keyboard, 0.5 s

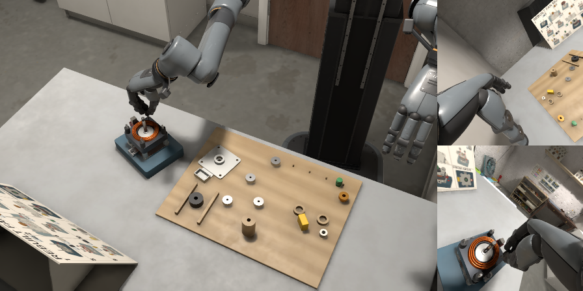R -219 921 892, -1 100 0, -94 -1 35, 4, tips 17 36 123, 24 58 124, 6 56 124, -14 43 56. L 333 721 625, 0 100 0, 56 0 83, 96, tips 17 13 122, 29 -106 123, 6 -107 125, -18 -107 121. Base. Camera 1038, -3 77 64, 100 3 0

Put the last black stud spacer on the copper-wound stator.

R> f13 x4
